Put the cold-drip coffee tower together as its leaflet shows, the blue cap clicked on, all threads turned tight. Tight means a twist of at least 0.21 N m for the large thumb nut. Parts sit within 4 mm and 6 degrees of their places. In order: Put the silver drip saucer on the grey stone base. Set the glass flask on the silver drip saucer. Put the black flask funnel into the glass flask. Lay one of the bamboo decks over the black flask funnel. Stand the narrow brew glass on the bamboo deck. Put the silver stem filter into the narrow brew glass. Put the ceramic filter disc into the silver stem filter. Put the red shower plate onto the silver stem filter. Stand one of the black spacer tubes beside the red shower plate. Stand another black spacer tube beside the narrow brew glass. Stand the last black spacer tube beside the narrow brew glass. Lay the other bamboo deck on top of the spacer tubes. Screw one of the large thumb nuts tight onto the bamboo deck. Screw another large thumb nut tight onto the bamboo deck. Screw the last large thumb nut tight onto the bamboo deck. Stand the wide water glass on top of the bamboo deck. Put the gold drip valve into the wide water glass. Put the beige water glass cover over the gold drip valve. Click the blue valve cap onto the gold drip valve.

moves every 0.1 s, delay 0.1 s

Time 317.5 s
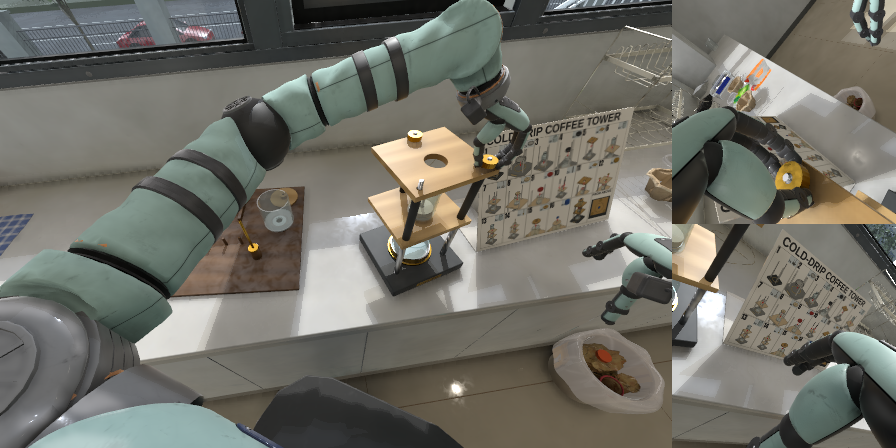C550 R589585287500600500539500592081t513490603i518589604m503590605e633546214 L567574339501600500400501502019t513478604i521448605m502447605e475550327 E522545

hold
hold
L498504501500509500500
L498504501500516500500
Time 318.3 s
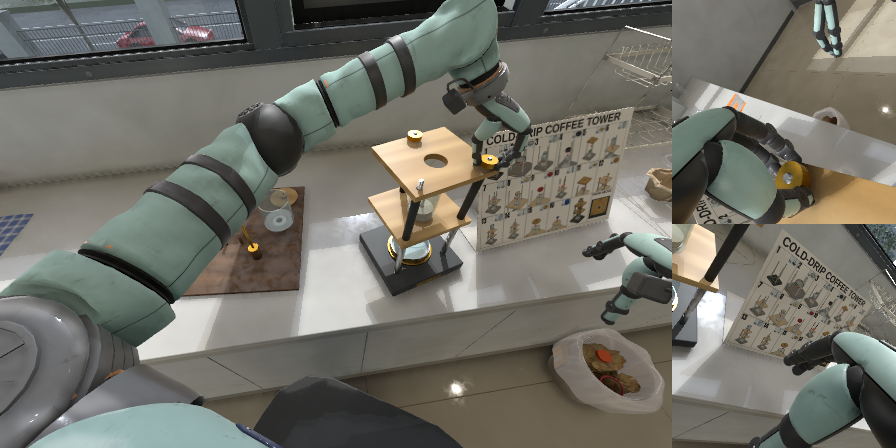C550 R589585288500600500539500592081t513490603i518589604m503590605e633546214 L567574339501600500403501525019t514478604i520447605m502447605e479551326 E522545

hold
hold
hold
hold
hold
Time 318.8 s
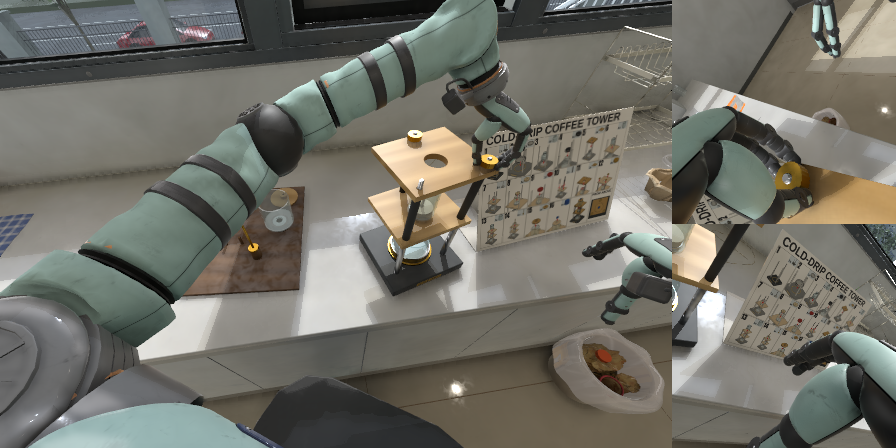C550 R589585288500600500539500592081t513490603i518589604m503590605e633546214 L567574339501600499403501526019t513478604i520447605m501447604e479551326 E522545

hold
Lt495472489i498515494m503517491
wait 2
L498504502500505500500t496472489i497514495m499515494
L498504502500513500500
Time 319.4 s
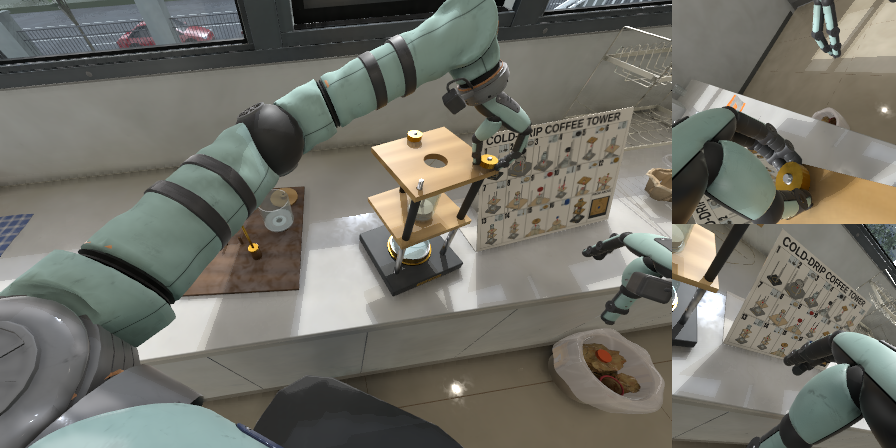C550 R589585288500600500539500592081t513490603i518589604m503590605e633546214 L567574339500600499403500526020t511479604i520448605m508446605e479551326 E522545

L498504502500513500500
L498504502500507500500
hold
hold
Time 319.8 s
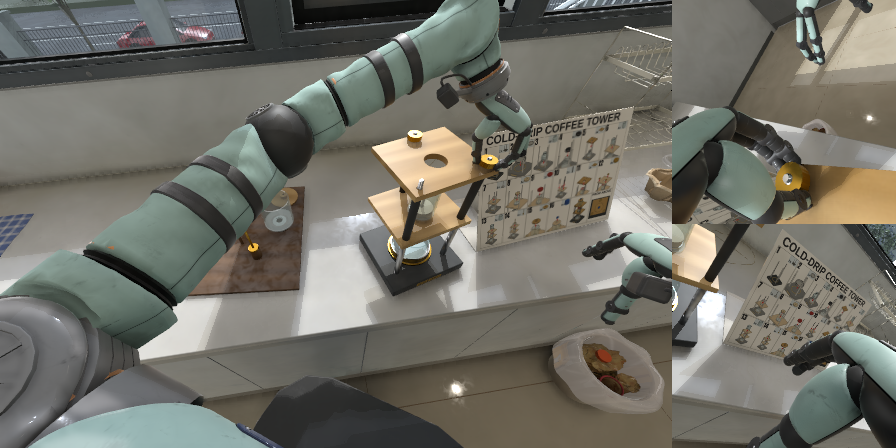C550 R589585288500600500539500592081t513490603i518589604m503590605e633546214 L567574339500600499408500539020t511479604i520448605m507446605e483550324 E522545

Lt498472489
L498504502500502500500
L498504502500509500500
L498504502500515500500
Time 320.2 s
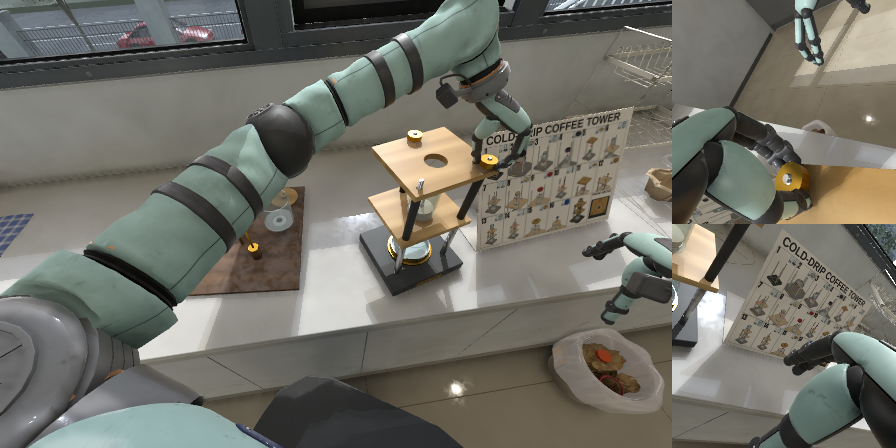C550 R589585288500600500539500592081t513490603i518589604m503590605e633546214 L567574339500600499409501541020t511479604i520448605m507446605e483550324 E522545

L498504502501511500500
hold
L498504502500501500500
Lt499472489m498516493
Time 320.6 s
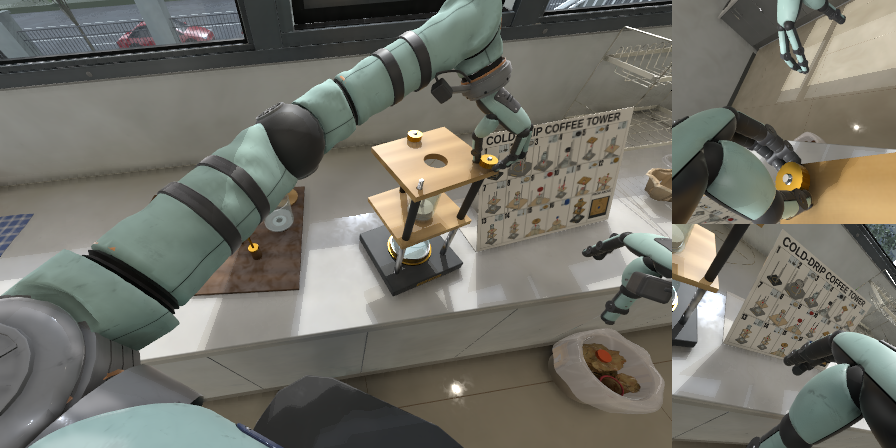C550 R589585288500600500539500592081t513490603i518589604m503590605e633546214 L567574339500600500415500553020t512479604i519448605m507446605e487549322 E522545

L498503502t499479493i499510496m498511495
L498501503t499494499i500503499m500504499
L499499503t500501500i500499500m501500500
L499498502t500502500i499499500m501499500
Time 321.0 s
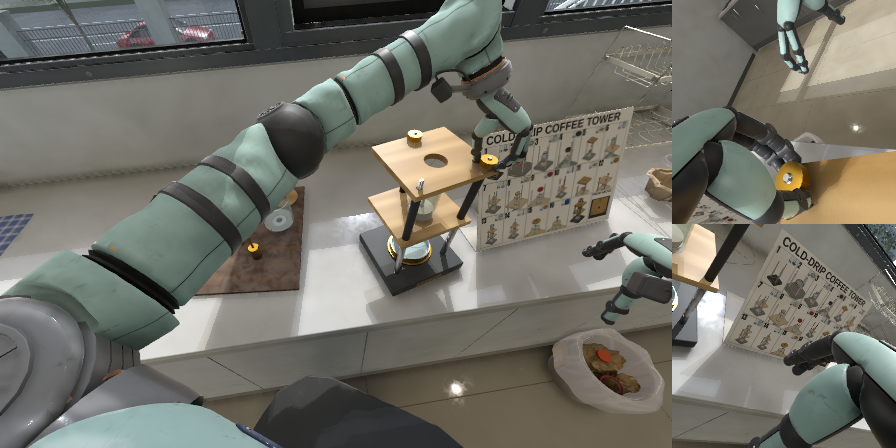C550 R589585288500600500539500592081t513490603i518589604m503590605e633546214 L567574339500600500415501553021t512480604i520446605m506445605e487549322 E522545

L498498501t499502500i499499500m500498500
L497495500t499502500i499499500m500498500
L497491500t499505500i499494500m500494500
L498489499t500506500i500490499m499491499
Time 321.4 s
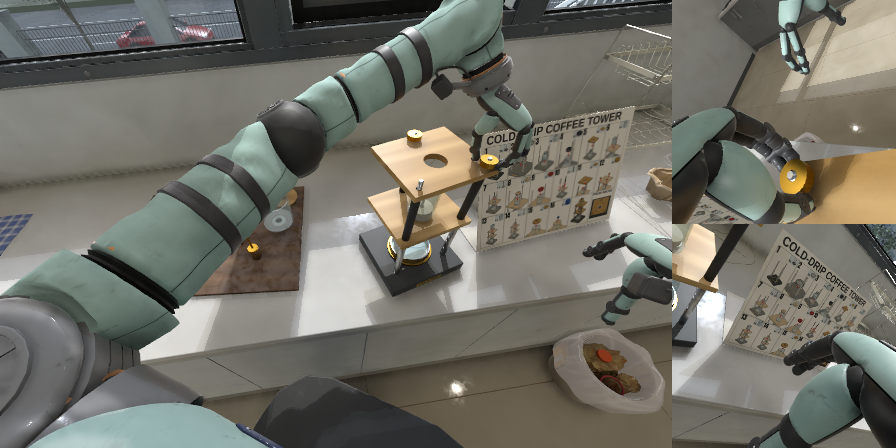C551 R588585287500600500539500592081t513490603i518589604m503590605e633545213 L567573339500600499415500553027t512482604i520443606m507442605e487548321 E522545

L498489498i500490499m499493500
L498492498t501502500i500495500
L498495499i500499500
hold
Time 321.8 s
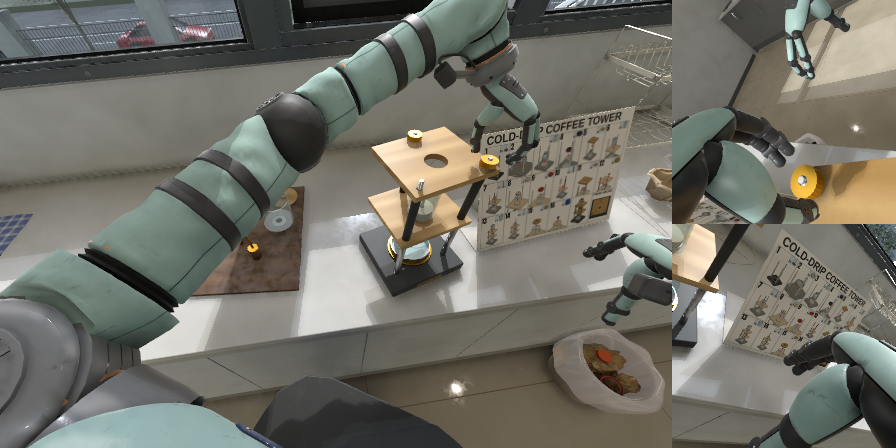C551 R588585287500600500539500592081t513490603i518589604m503590605e633545213 L567569339500600500415501553041t512487604i520433605m506434605e487546321 E522545

hold
L498498499500497500500
L498498499500481500500
L498499499500464500500e469502515
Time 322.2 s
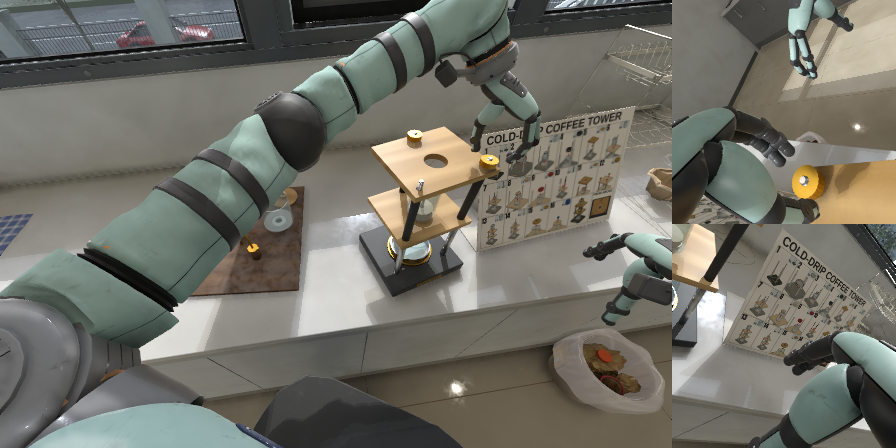C551 R588585287500600500539500592081t513490603i518589604m503590605e633545213 L567569339500600499414500552040t512487604i520434605m506434605e487546321 E522545

L498500499500457500500
L498499498500456500500
L499499498500456499500
L500499498499455499500
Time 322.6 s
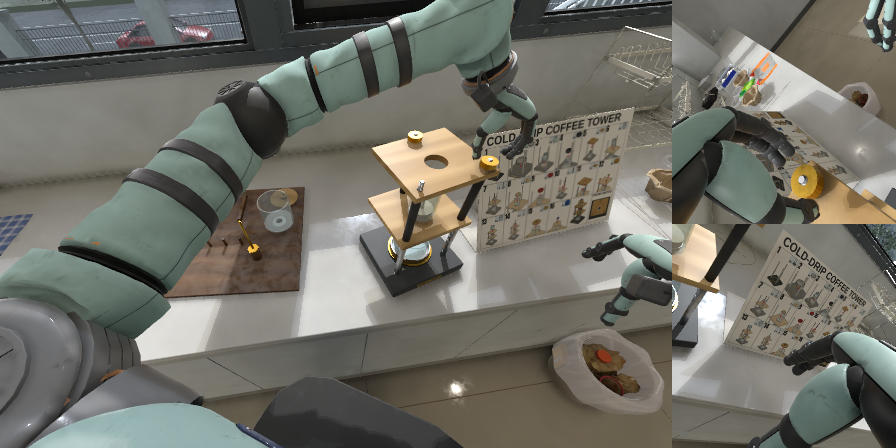C551 R589586287500600500539500592081t513490603i518589604m503590605e633546213 L567569339499600500401499485040t512487604i520434605m506434605e475544326 E522545

L500499498499455500500
L499499499500456500500
L499498499500456500500
L499498498500458500500
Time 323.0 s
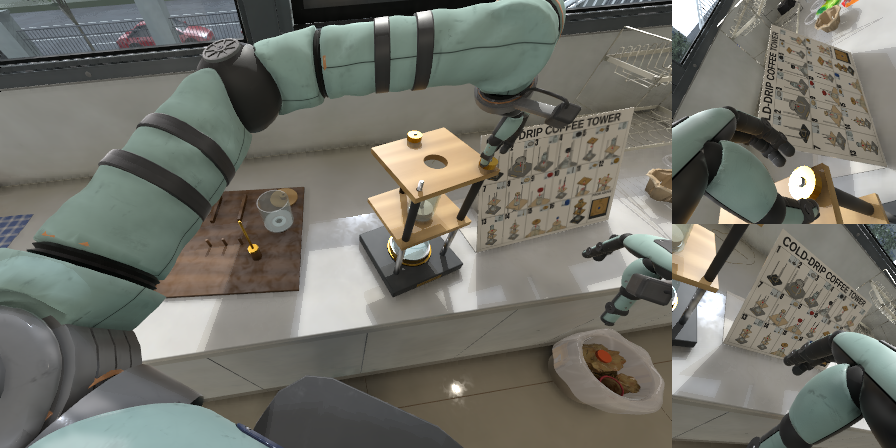C550 R589586287500600500539500592081t513490603i518589604m503590605e633546213 L567570339500600499433500426040t512487604i520434605m506434605e475534325 E522545

L499502498500474500500
L498506499
L497508500500499500500
L498507500
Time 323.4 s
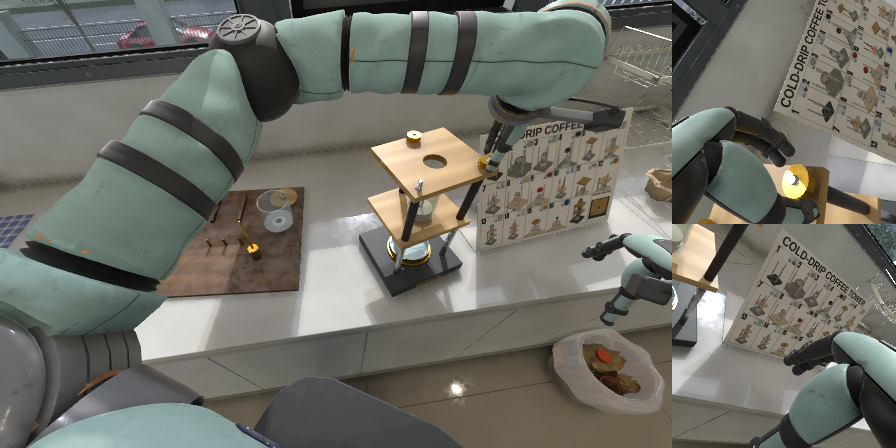C550 R588586287499600500539500592081t513490603i518589604m503590605e633546213 L567572339500600500459500409040t512487604i520434605m506434605e481528321 E522545

hold
hold
hold
L498499499
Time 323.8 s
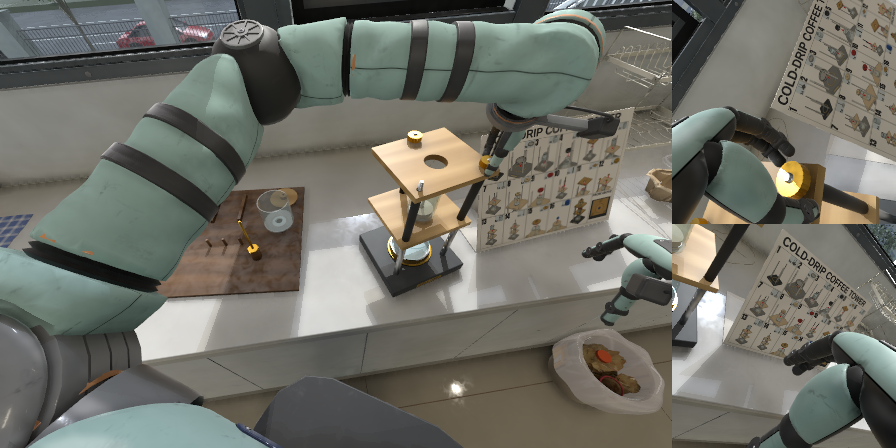C550 R588586287500600500539500592081t513490603i518589604m503590605e633546213 L567573339501600499459500409040t512487604i520434605m506434605e482529321 E522545

hold
L497499501
L497499501
L498499500m499500500
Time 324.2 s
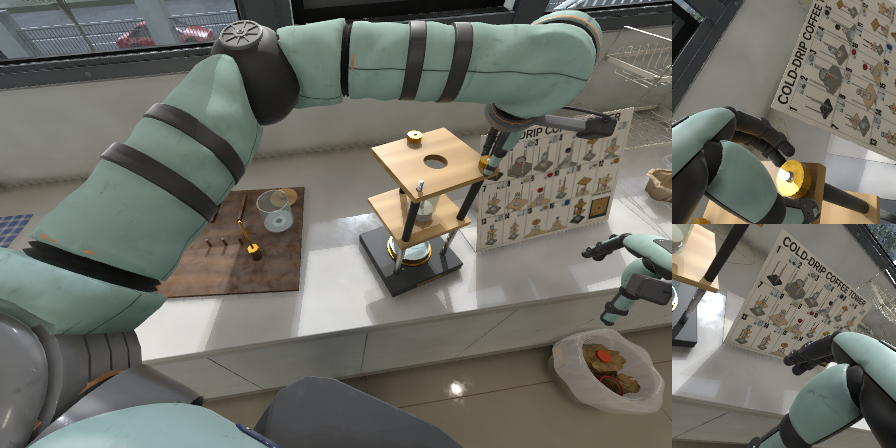C550 R588586287500600500539500592081t513490603i518589604m503590605e633546213 L567574339500600499459500409040t512487604i520434605m506434605e481530321 E522545

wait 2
Lt500495500i500504500m500505500
hold
Li500504500m500505500
Lt500496500i500504500m500505500
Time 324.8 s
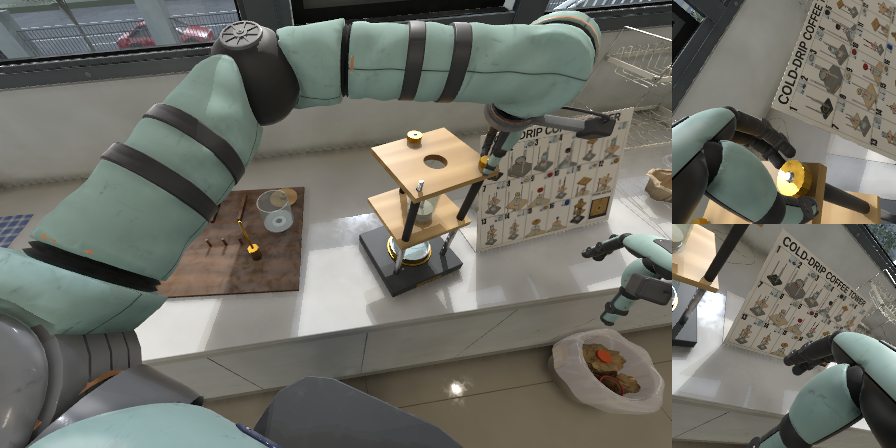C550 R588586287500600500539500592081t513490603i518589604m503590605e633546213 L567574339500600500459500409037t512485604i520436605m505436605e481530321 E522545

Li500504500m500505500
Lt500497500i500504500m500505500
Lt500497500i500504500m500505500
Lt500496500i500504500m500505500
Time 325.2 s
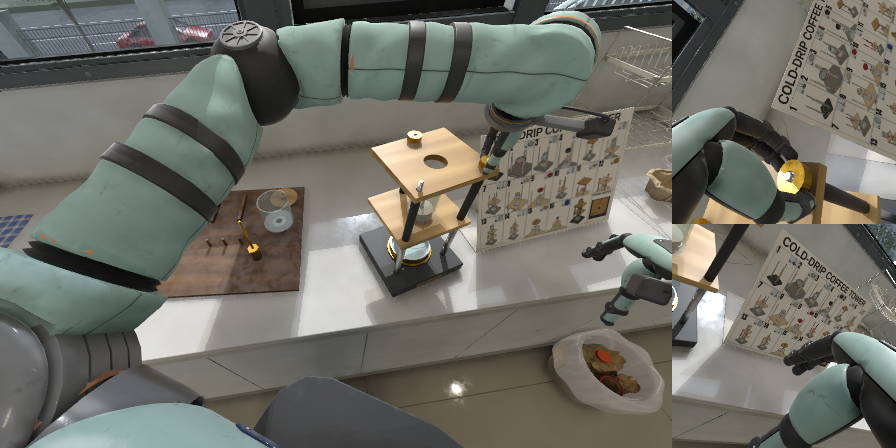C550 R588586287500600500539500592081t513490603i518589604m503590605e633546213 L567574339500600500459500409026t513481604i520441605m505443605e481530321 E522545

Lt500501500i500504500m500500499
Li500504500m500500499
Lt501493499i500501500m500504499
Lt502480495i499507498m500510497
Lt503470489i498513495m499515494
hold
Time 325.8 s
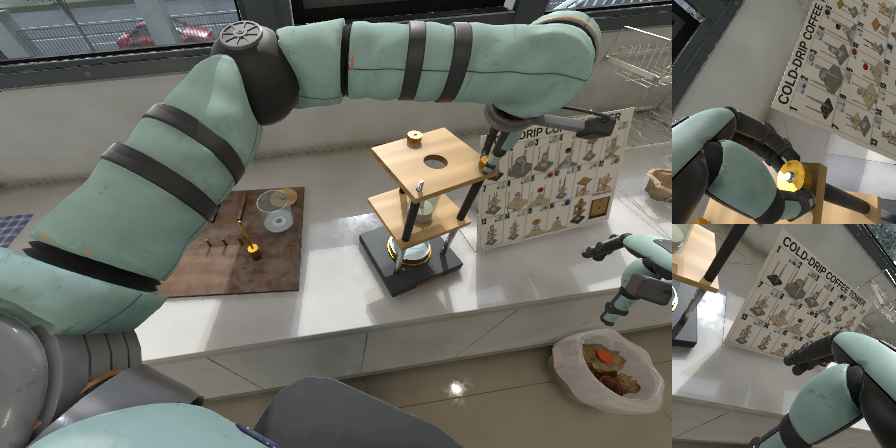C550 R588586287500600500539500592081t513490603i518589604m503590605e633546213 L567574339500600500459500409021t513479604i520445605m506445605e481530321 E522545

Lt502479493i499510497m499511496
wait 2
L499501500
L499502500
L499504500t502477492m500511495
L499505500500501500500t502474490i498512496m500513494
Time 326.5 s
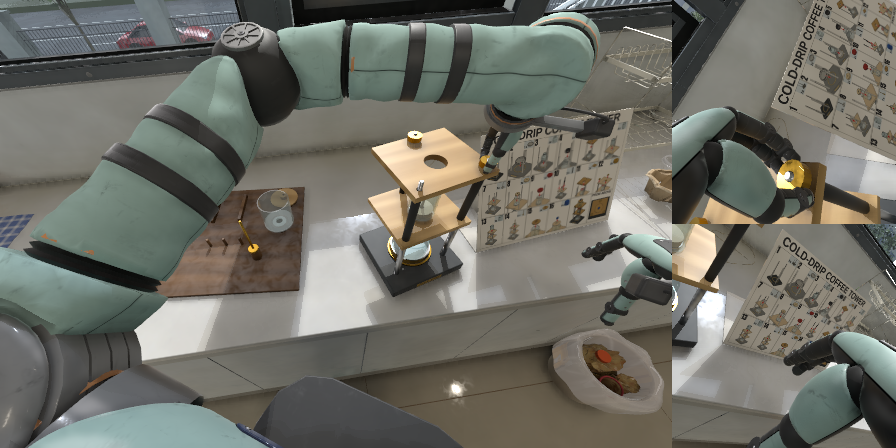C550 R589586287500600500539500592081t513490603i518589604m503590605e633546214 L567574340501600500459500409020t513478604i520445605m504446605e482530321 E522545

L499505500500506500500t502472488i498513495m500514493
L499505500500512500500t503471488i498514495m500515493
L498505500500514500500t502471488
L499505499500514500500
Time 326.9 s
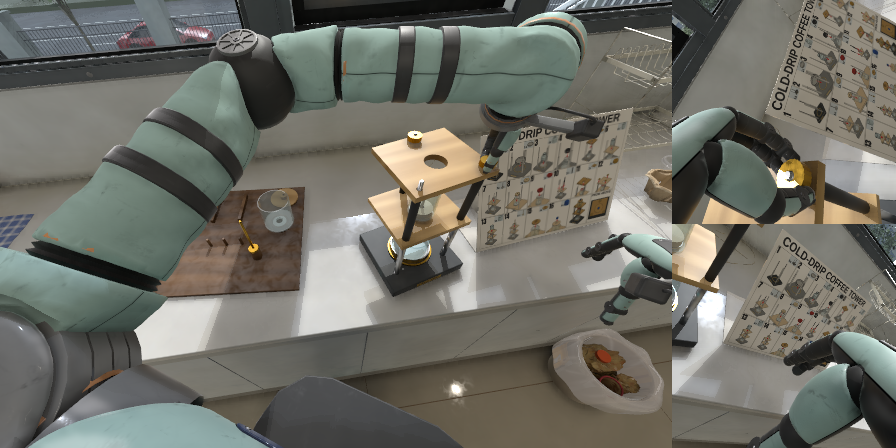C550 R589586288500600500539500592081t513490603i518589604m503590605e633546214 L567574340501600500449500414020t515478604i520445605m505446604e480531323 E522545

L499504499500509500500
Lt497471488
hold
hold
L499504499500509500500
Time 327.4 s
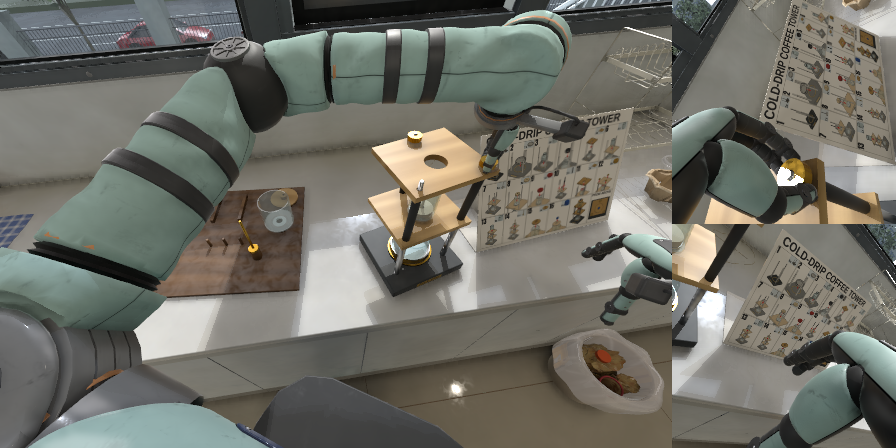C550 R589586288500600500539500592081t513490603i518589604m503590605e633546214 L567574340501600500440500420019t517478604i520445605m504447604e478533324 E522545

L499504499500516500500
L499504499500512500500t495471488
hold
hold
